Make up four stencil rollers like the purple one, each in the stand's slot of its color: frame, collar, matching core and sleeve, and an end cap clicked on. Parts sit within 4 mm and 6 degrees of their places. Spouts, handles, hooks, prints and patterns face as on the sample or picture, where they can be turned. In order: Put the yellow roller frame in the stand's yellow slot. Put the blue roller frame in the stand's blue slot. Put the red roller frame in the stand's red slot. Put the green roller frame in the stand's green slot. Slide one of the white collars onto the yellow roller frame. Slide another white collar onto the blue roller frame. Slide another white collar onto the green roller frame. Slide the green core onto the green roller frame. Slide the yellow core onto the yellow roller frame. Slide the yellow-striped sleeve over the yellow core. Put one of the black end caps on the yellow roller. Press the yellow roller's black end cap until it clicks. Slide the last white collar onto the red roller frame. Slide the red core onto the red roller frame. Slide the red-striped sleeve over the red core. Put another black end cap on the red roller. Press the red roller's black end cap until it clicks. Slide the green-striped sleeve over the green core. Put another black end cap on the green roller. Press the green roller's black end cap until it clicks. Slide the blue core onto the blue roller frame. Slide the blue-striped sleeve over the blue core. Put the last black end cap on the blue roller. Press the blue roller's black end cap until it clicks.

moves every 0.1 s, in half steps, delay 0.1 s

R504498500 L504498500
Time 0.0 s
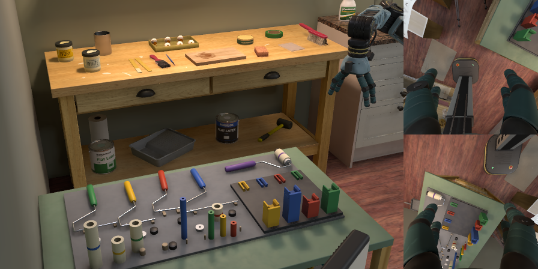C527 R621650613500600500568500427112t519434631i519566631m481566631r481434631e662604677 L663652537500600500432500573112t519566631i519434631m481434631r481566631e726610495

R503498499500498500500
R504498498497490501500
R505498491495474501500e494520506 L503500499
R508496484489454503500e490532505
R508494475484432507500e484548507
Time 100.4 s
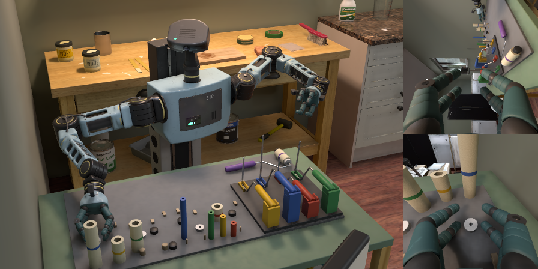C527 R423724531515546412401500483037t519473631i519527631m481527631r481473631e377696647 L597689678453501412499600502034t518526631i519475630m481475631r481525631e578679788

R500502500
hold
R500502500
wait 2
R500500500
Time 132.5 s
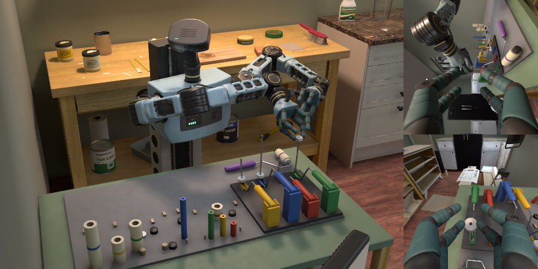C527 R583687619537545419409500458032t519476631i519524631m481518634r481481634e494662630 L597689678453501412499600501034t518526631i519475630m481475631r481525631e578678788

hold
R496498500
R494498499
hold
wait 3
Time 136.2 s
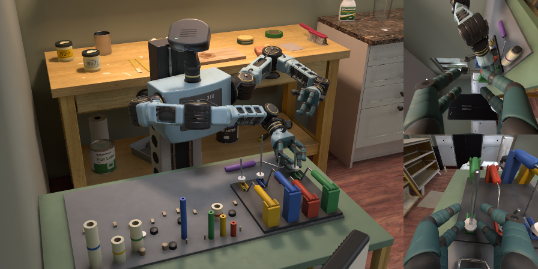C527 R582716618537545419409500458032t519476631i519524631m481519634r481481634e496674626 L597689678453501412499600501034t518526631i519475630m481475631r481525631e578678788

R497468501t500495500i500506500m500510498r500490498
R497448501t500499500i500501500r500491498
R497418501m500506498r500495498
R497392501m500501499
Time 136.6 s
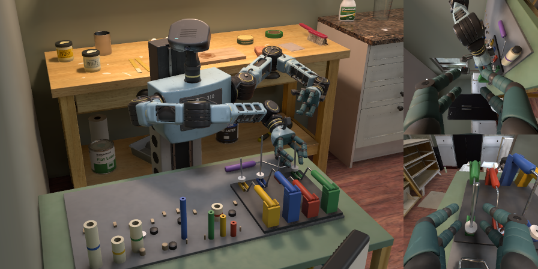C527 R582711618537545419409500458041t519472631i519528631m481526632r481473633e495672626 L597690678453501412499600501034t518526631i519475630m481475631r481525631e578678788

R496370500r500501499
R493362496
R477366479
R459382456500502500500m500499500
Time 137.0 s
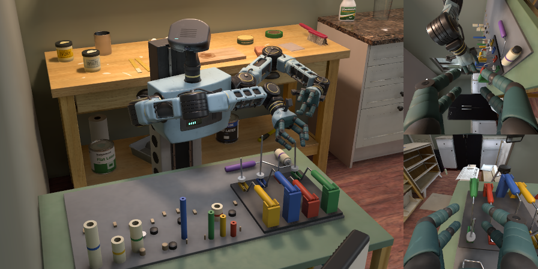C527 R581692618537546419409500458038t519473631i519527631m481528631r481472631e493664628 L597689678453501412499600501034t518526631i519475630m481475631r481525631e578678788

R433414429502502501500
R415448409503504502500
R406476397503504502500
R401492394506504501500
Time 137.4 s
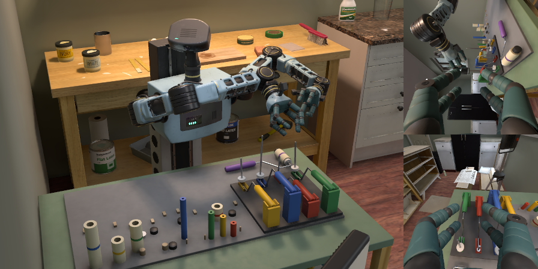C527 R573677609536547419409500459038t519473631i519527631m481527631r481473631e483657622 L597689678453501412499600501034t518526631i519475630m481475631r481525631e578678788

R401504394506504501500
R401512394506504501500
R402518392505504503500
R402522392505504503500
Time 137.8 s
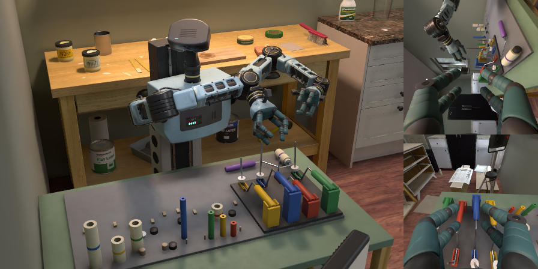C527 R557676591534549420408500461038t519473631i519527631m481527631r481473631e466658610 L597689678453501412499600501034t518526631i519475630m481475631r481525631e578678788

R402524392505504503500
R401526394505504503500
R401528394505504503500
R402526395505506503500
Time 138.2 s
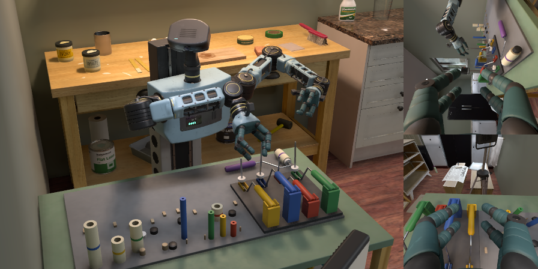C527 R541680573532552421407500462038t519473631i519527631m481527631r481473631e449663604 L597689678453501412499600501034t518526631i519475630m481475631r481525631e578678788

R402526395506506501500
R402526395506504501500
R404528396505504503500
R406530399503504502500
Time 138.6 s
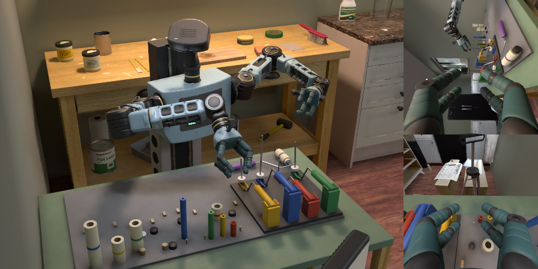C527 R525685555530555422407500464038t519473631i519527631m481527631r481473631e434669602 L597689678453501412499600501034t518526631i519475630m481475631r481525631e578678788

R413536408503504502500
R425542422
R447548445502502501500
R470546468
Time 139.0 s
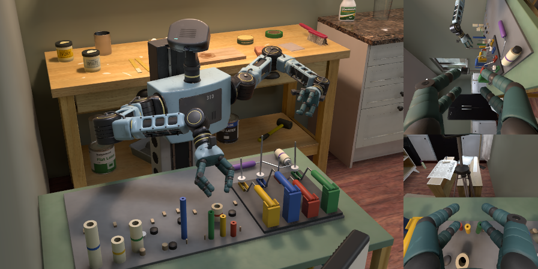C527 R511691539528558423406500466037t519473631i519527631m481527631r481473631e424674603 L597689678453501412499600501034t518526631i519475630m481475631r481525631e578678788

R485532486
hold
hold
R499500502
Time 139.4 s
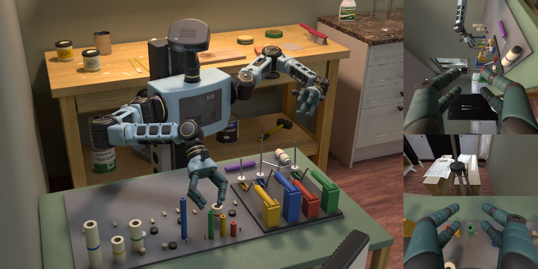C527 R507697535527558423406500467037t519473631i519527631m481527631r481473631e421677603 L597689678453501412499600502034t518526631i519475630m481475631r481525631e578678788

hold
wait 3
R501498503
hold
hold
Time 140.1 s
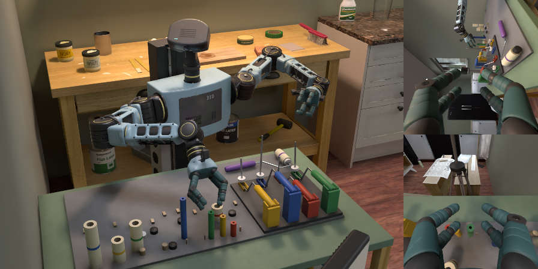C527 R508697535527558423406500467037t519473631i519527631m481527631r481473631e421677603 L597689678453501412499600501034t518526631i519475630m481475631r481525631e578678788

hold
hold
R497510501503500499500
R498522499e497502501
R498530499e497502501
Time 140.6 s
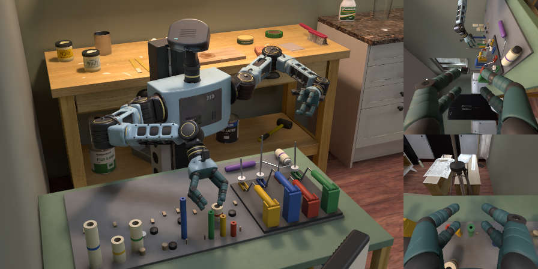C527 R508698535527559424406500467037t519473631i519527631m481527631r481473631e422677603 L597689678453501412499600501034t518526631i519475630m481475631r481525631e578678788

R497532501
R499528502
R499526502
R499518502
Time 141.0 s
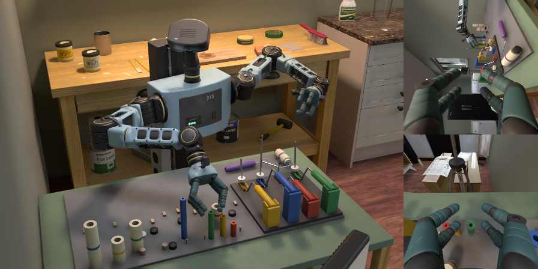C527 R508703535527559424406500467037t519473631i519527631m481527631r481473631e421678603 L597689678453501412499600501034t518526631i519475630m481475631r481525631e578678788

hold
hold
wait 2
Rt500507500i500493500m500492501r500507501
Rm500486497r500514497
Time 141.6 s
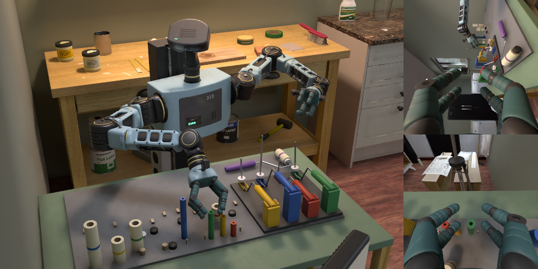C527 R508705535527559424406500467037t519473631i519527631m481527631r481473631e421679603 L597689678453501412499600501034t518526631i519475630m481475631r481525631e578678788

Rt500506500m500486496r500514496
Rm500486496r500514496
Rm500487495r500513495
Rm500487494r500513494
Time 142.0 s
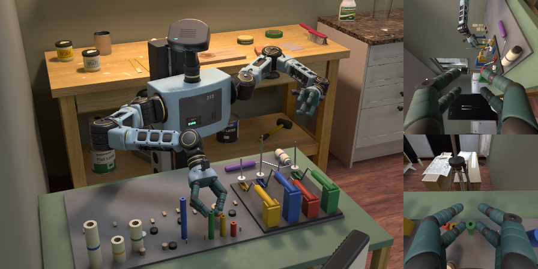C527 R508705535527559424406500467024t519480631i519520631m481515629r481485629e421679603 L597689678453501412499600501034t518526631i519475630m481475631r481525631e578678788

Rm500487494
Rr500513495
hold
hold
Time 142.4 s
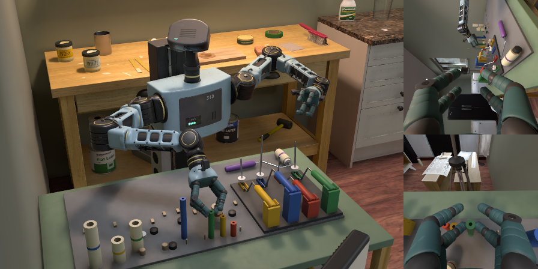C527 R508705535527559424406500467023t519480631i519520631m481514629r481486629e421679603 L597689678453501412499600501034t518526631i519475630m481475631r481525631e578678788

R497478501
R497456501
R499420502
R500392504
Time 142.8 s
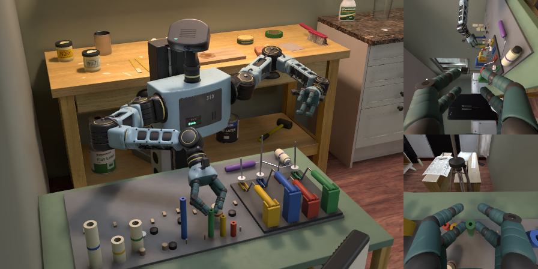C527 R508703535527559424406500467023t519480631i519520631m481514629r481485629e421678603 L597689678453501412499600502034t518526631i519475630m481475631r481525631e578678788

R510378515500498500500
R524380531500494500500
R549416558500490500500
R570456582498484499500e535470500
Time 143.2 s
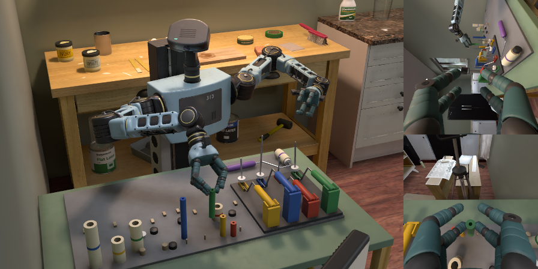C527 R509685537528559424406500466023t519480631i519520631m481514629r481485629e424672603 L597689678453501412499600501034t518526631i519475630m481475631r481525631e578678788

R585482600500482500500e538474499
R589486607500480500500
R593482609500480500500
R593476609500480500500
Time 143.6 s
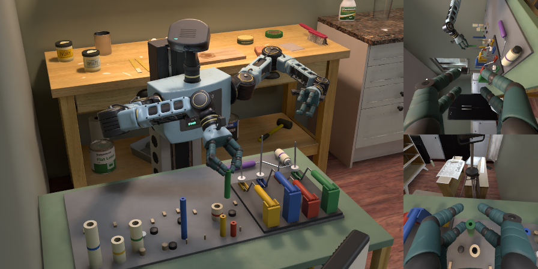C527 R522678551535559427410500457023t519480631i519520631m481514629r481485629e430667603 L597689678453501412499600501034t518526631i519475630m481475631r481525631e578678788

R594470608500480500500
R591468608501480498500
R591468608501480498500
R591468608501480498500
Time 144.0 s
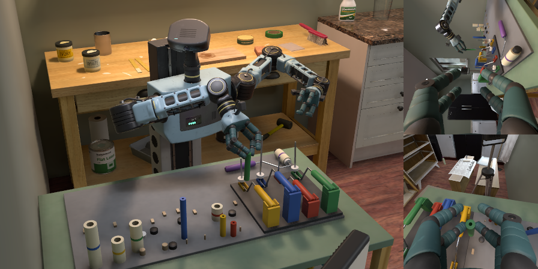C527 R538674569542559431415500447023t519480631i519520631m481514629r481485629e441663604 L597689678453501412499600501034t518526631i519475630m481475631r481525631e578678788

R591468606500480500500e576466525
R591468606500478500500
R591466606498478499500
R589466607498478499500
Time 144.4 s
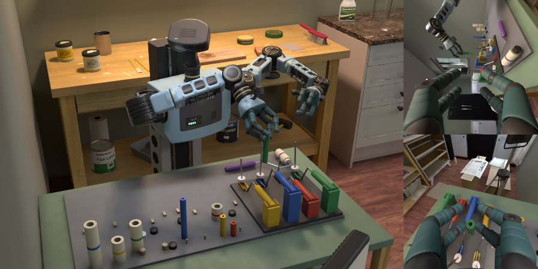C527 R554669587550559437421500438023t519480631i519520631m481514629r481485629e454658607 L597690678453501412499600501034t518526631i519475630m481475631r481525631e578678788

R591468606499480497500
R587470604501480498500
R583482599501482498500
R573496588500482500500
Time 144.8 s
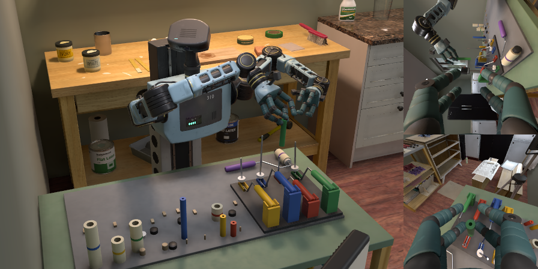C527 R570664604557559443429500430023t519480631i519520631m481514629r481485629e468653614 L597689678453501412499600501034t518526631i519475630m481475631r481525631e578678788

R552514564
R530526539499492497500
R512524519499496497500
hold
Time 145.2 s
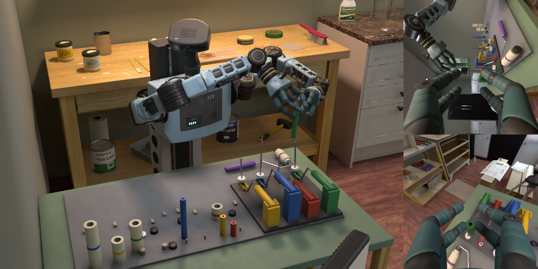C527 R580665616561559447434500424023t519480631i519520631m481514629r481485629e477653620 L597690678453501412499600501034t518526631i519475630m481475631r481525631e578678788

hold
hold
hold
hold
